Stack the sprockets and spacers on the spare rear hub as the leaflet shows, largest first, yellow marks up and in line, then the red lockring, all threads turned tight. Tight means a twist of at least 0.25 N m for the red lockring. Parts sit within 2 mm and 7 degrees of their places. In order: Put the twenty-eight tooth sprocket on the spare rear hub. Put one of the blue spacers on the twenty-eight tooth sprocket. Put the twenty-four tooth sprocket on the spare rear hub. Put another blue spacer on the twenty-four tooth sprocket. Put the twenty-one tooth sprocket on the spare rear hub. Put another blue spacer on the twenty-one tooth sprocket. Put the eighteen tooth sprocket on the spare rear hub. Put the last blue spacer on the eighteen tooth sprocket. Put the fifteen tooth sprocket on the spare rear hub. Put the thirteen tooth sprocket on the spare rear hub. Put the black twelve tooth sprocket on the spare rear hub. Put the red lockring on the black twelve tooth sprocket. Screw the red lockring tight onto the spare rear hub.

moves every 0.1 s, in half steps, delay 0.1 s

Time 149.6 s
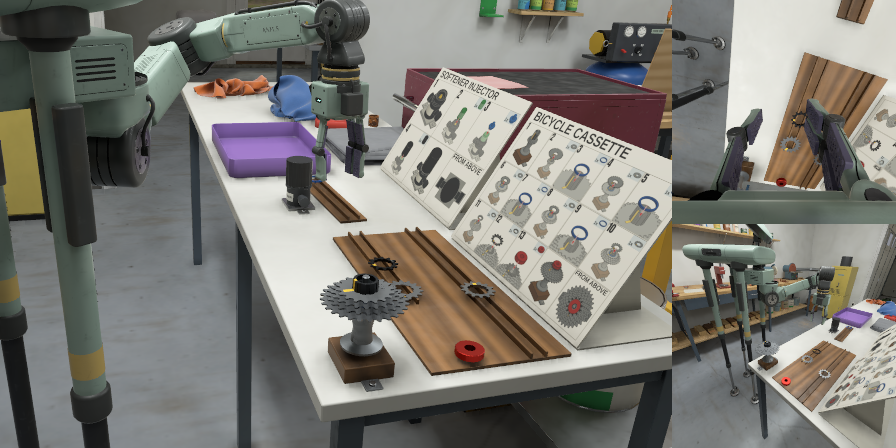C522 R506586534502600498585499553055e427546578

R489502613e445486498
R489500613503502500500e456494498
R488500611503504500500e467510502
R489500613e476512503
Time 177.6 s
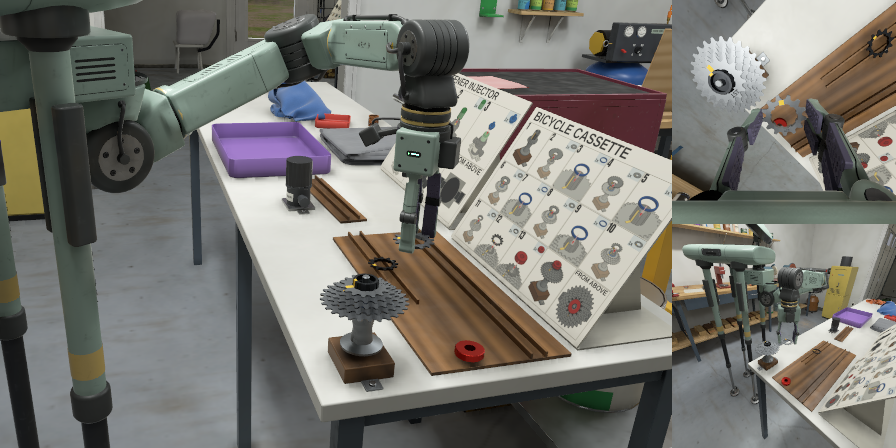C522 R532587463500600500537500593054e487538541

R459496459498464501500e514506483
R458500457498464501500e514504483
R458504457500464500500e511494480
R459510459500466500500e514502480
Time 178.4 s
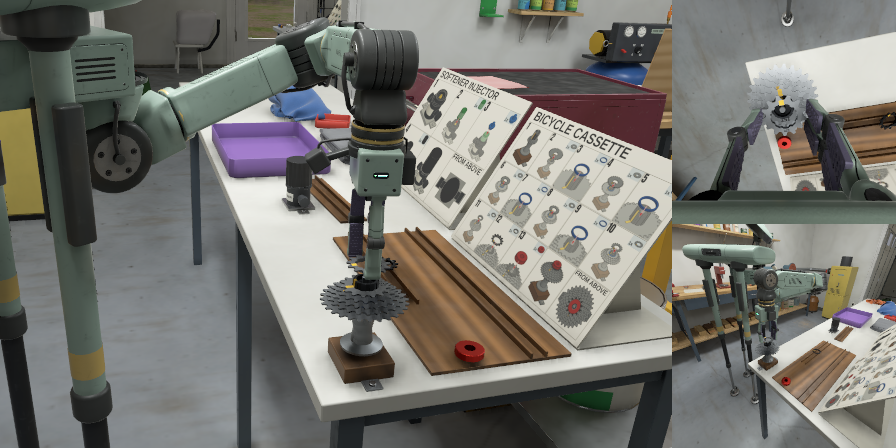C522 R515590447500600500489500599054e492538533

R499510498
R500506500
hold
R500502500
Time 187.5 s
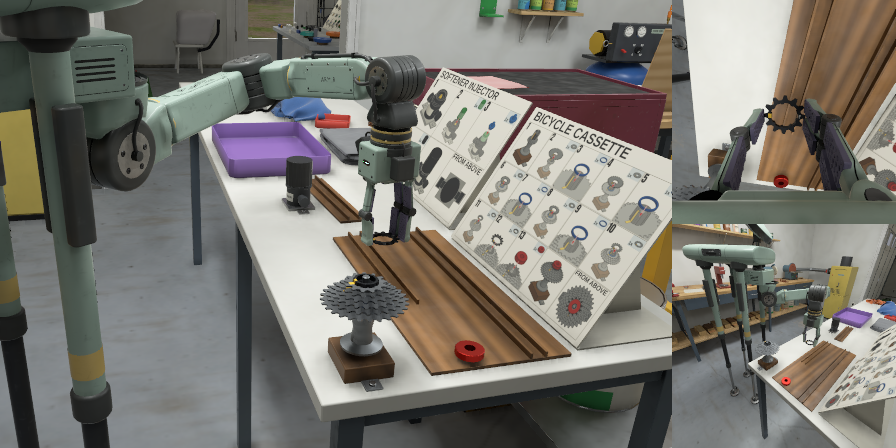C522 R525602501501600501587499549050e464558568

R484446408498508501500e550460454
R482450404498508501500e552464450
R482454404500510500500e552466444
R481462400500510500500e552466438
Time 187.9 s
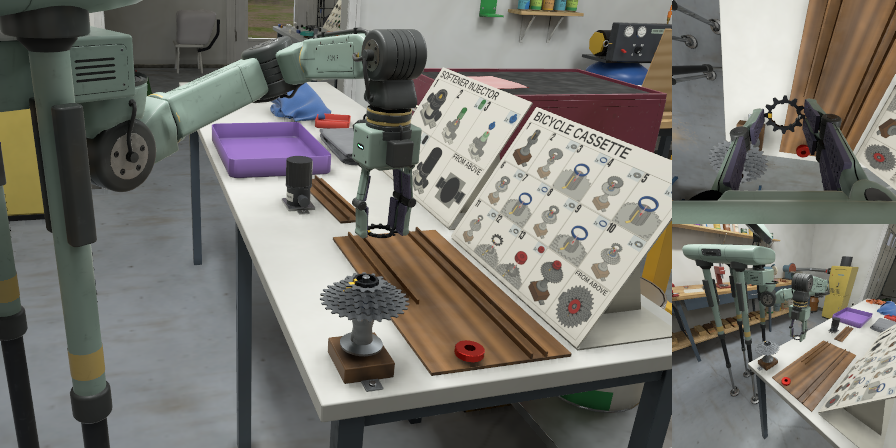C522 R521591481500600500590500543050e475549559

R483474398500510500500e551470434
R482486397498508501500e550478430
R482496397498508501500e549482425
R482508409498508501500
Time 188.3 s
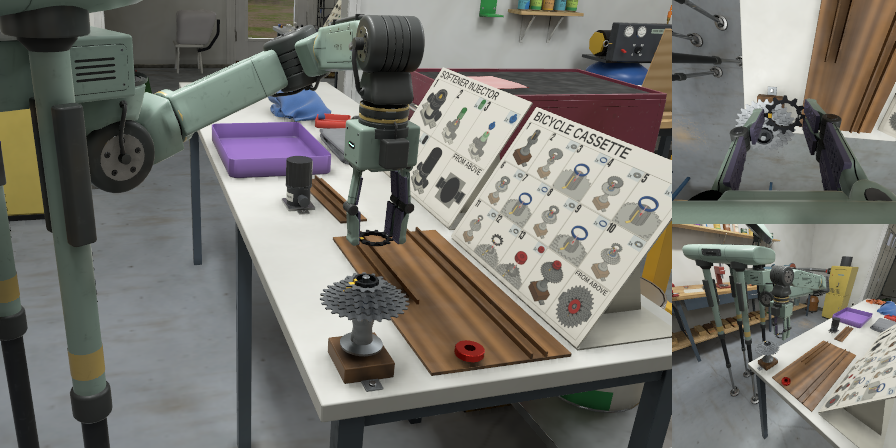C522 R517586459500600501593500537050e486543544

R486516430499508498500
R492524454499506498500
R497524481
R499518496
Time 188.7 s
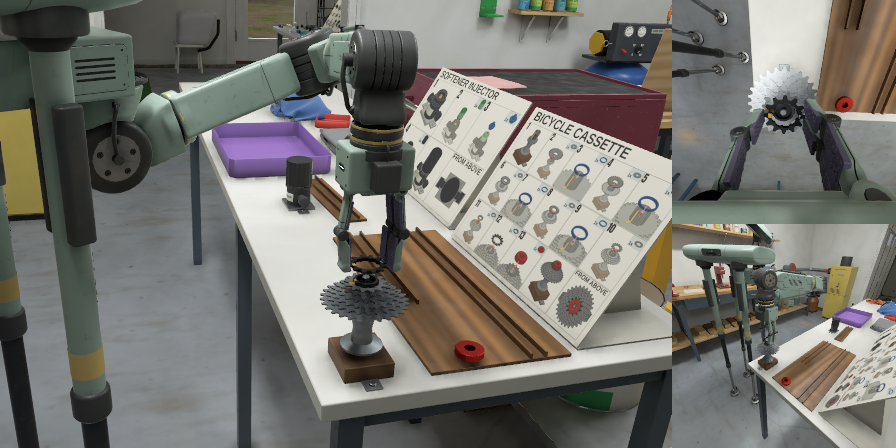C522 R515590446500600501595500532050e494542533

R500510500
R500506500
hold
R500502500
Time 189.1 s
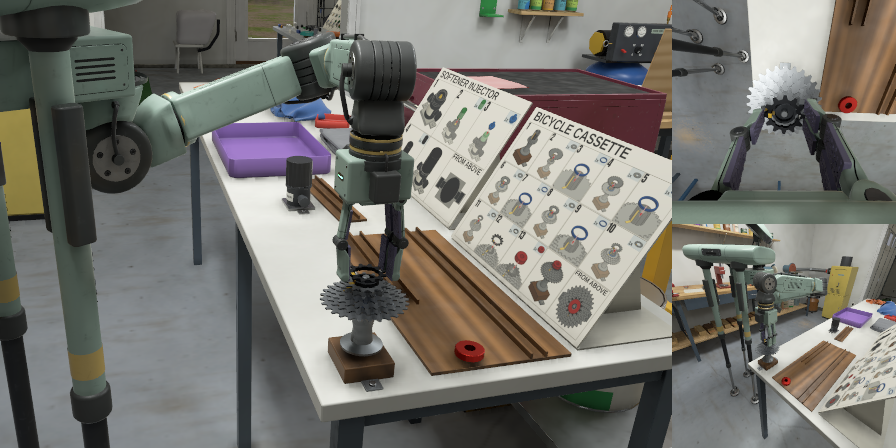C522 R515592446500600500595500532050e494544533

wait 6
R501502502
R503504500
R502506499
R500506500
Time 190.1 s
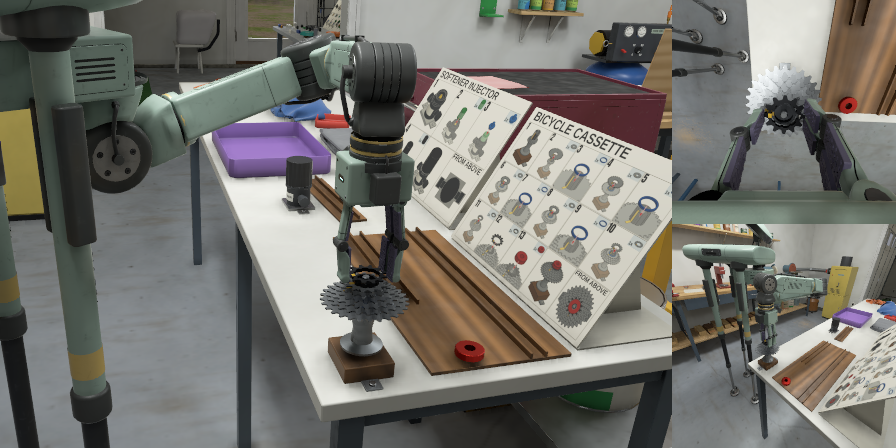C522 R515592446500600500595500532050e494544533

R497504500
hold
hold
R497504500
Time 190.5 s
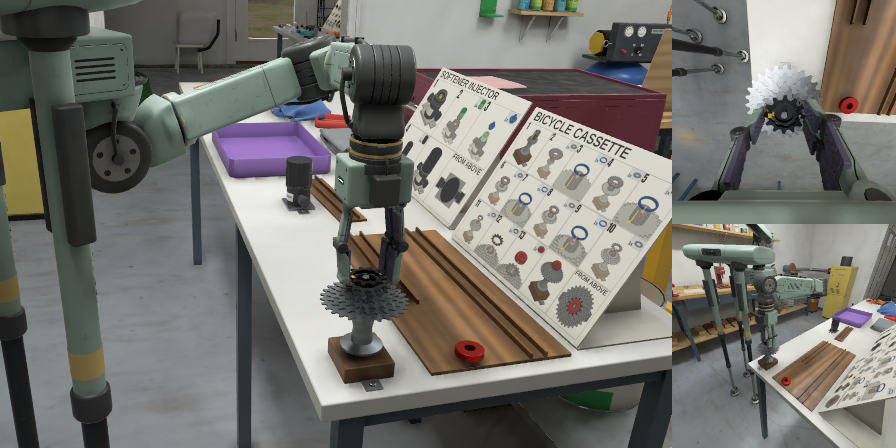C522 R515593446500600500595500532050e494544533

hold
R501504502
hold
R500500503
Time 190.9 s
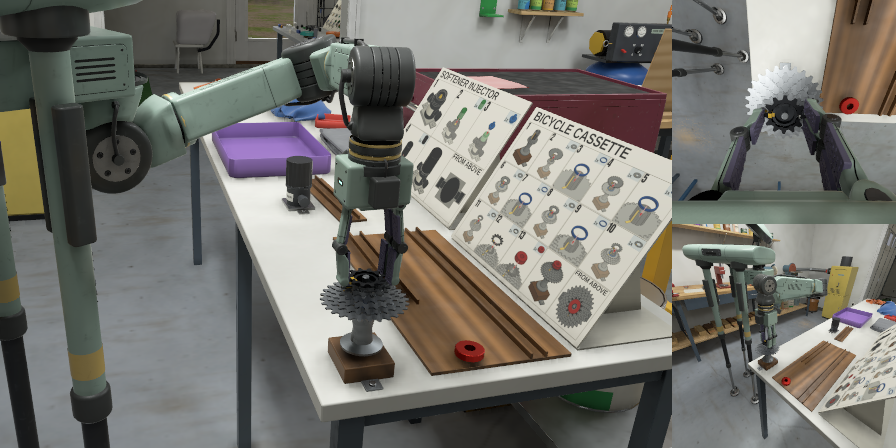C522 R515594446500600500595500532050e494544533

R498502501
R500502500
hold
hold
R500502500
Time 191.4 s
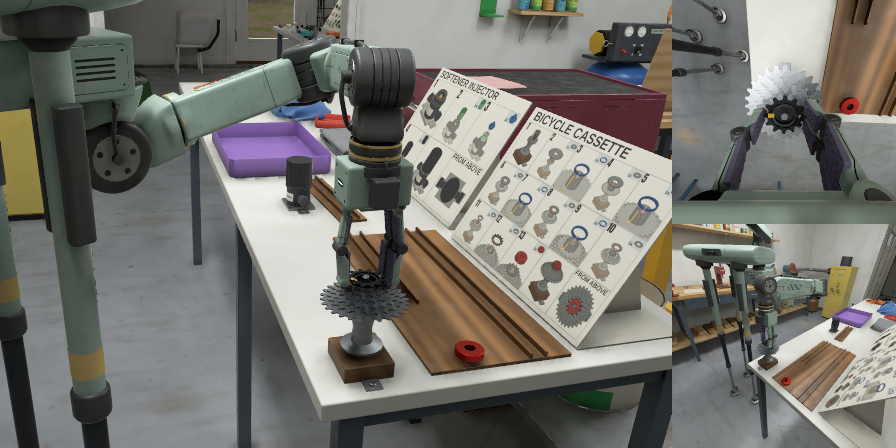C522 R515594446500600500595500532050e494545533

R500502500500500500510
R500502500500500500509
hold
hold
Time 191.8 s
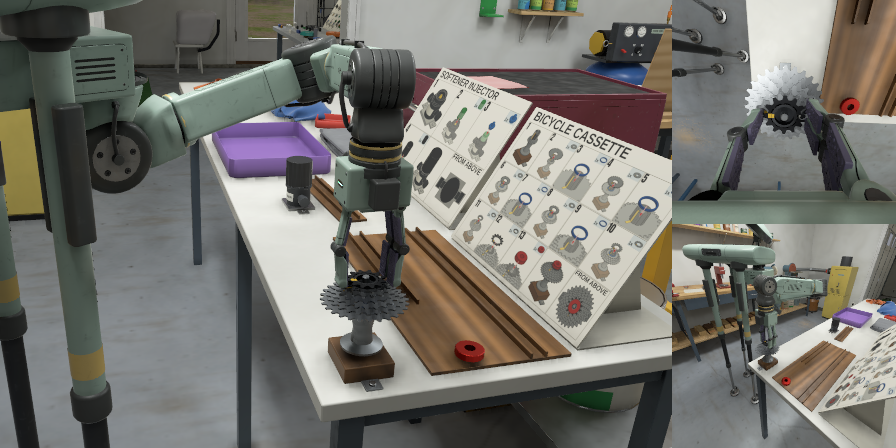C522 R515594446500600500595500532058e494545533

hold
hold
R500488500500494500494e496486498
R503476500500486500500e493478498
R518466503500478500500e495478494
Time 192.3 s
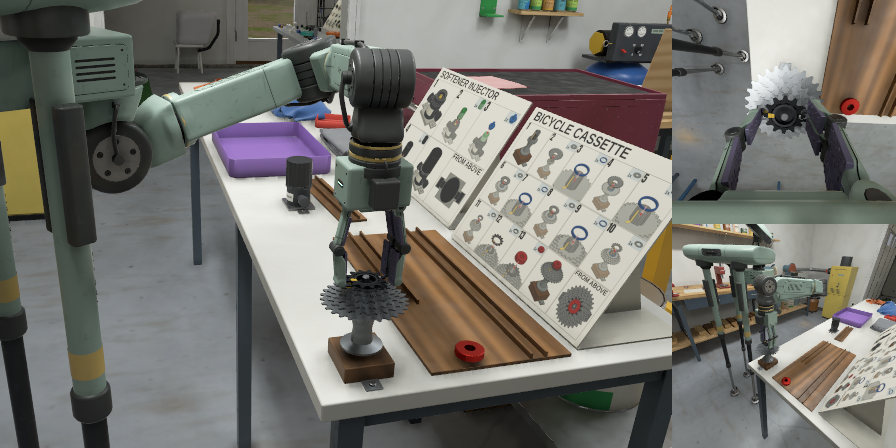C522 R515593446500600500594500534056e494544533

R539464506500472500500e496480493
R568474507500472500500e502486485
R590486512500470500500e507494481
R604500513500470500500e513504475
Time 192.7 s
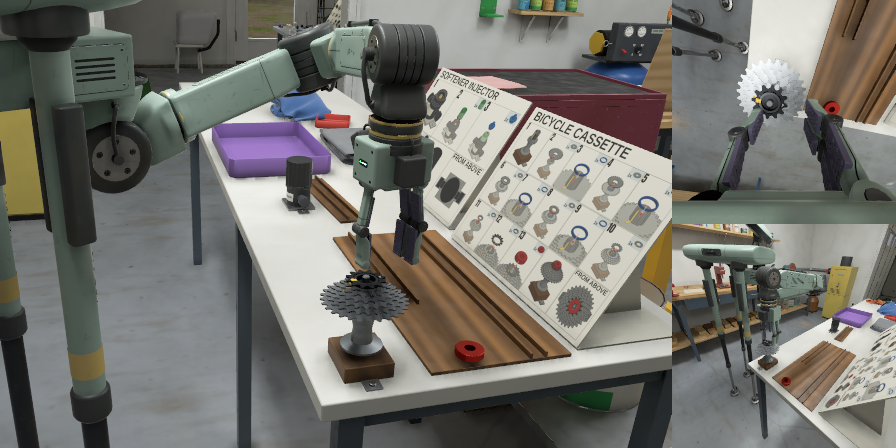C522 R523587447500600500586500550053e494540531

R607510513499470498500e517512474
R593534512500472497500e519518476
R577556512500470497500e518526481
R556580507500470497500e516536491
